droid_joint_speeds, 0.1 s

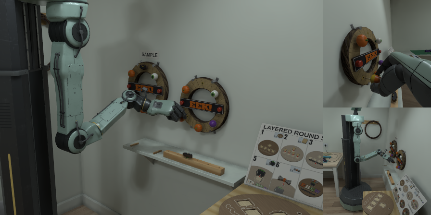R joints -56 -8 123 -57 -70 99, 490 302 195, 62 44 -64, 75 -57 34, 14, tips 20 33 149, 20 79 150, 8 53 76, -14 51 68. Torso joints 553. Camera 500 -1134 566, -7 97 -22, 100 7 1

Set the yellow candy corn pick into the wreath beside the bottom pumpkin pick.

[-0.01, 0.00, -0.11, -0.10, 0.13, 0.21, 1.00, 0.000, 0.000, 0.000, 0.000, 0.000, 0.000, 0.000, 0.000, 0.000, 0.000, 0.000, 0.000, 0.000]
